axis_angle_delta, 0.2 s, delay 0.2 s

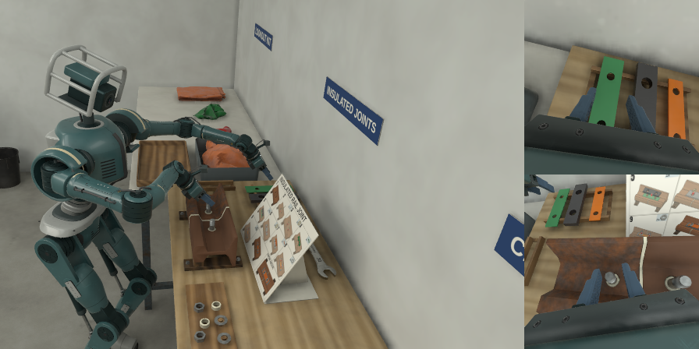R 457 99 146, 53 44 -72, 63 -78 0, 36. L 622 499 101, 57 25 -78, 41 -91 1, 53. Base. Camera 890 -1324 1018, -15 88 -45, 97 21 9

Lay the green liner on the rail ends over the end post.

right position: 3.2 -7.7 2.1; rotation: -0.01 -0.05 -1.00 9.2
left position: 1.0 0.4 -1.7; rotation: -0.47 0.88 -0.05 3.6; gripper: 7.2
base: 0.0 0.0 0.0
